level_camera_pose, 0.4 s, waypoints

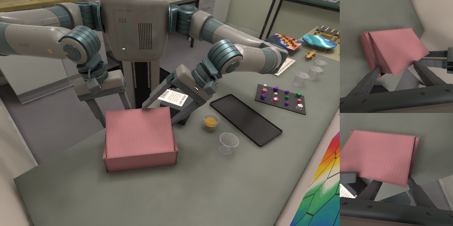R -149 454 447, 20 98 2, -97 20 -16, 78. L -11 425 453, -65 76 -7, -76 -65 -6, 105. Base. Camera 550, 3 68 73, 100 -5 0
R463614362520598502403520484078 L497606363435576493424435494105 B500500500

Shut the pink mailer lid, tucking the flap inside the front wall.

R464616363503600501403504475078 L497611364447585501415447503094
